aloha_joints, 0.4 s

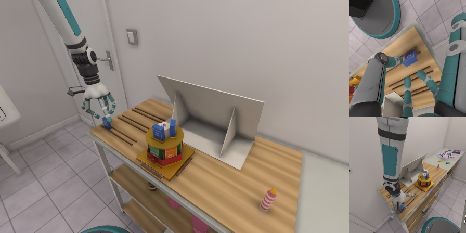R joints -23 47 115 -10 20 38, 469 158 106, -1 -7 -100, 99 -10 0, 46, tips 0 -31 146, 113 -36 129, 19 25 146, -18 25 147, -113 -36 129. Torso joints 874. Base. Camera 107 -462 497, 71 44 -55, 52 -86 -2
[-0.398, 0.827, 2.009, -0.168, 0.343, 0.661, 0.29, 0.000, -0.031, 0.146, 0.113, -0.036, 0.129, 0.019, 0.025, 0.146, -0.018, 0.025, 0.147, -0.113, -0.036, 0.129, 0.874, 0.000, 0.000, 0.000]

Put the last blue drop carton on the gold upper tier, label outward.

[-0.396, 0.843, 2.003, -0.169, 0.332, 0.658, 0.25, 0.000, -0.027, 0.146, 0.114, -0.036, 0.128, 0.016, 0.022, 0.146, -0.015, 0.021, 0.147, -0.113, -0.036, 0.129, 0.874, 0.000, 0.000, 0.000]
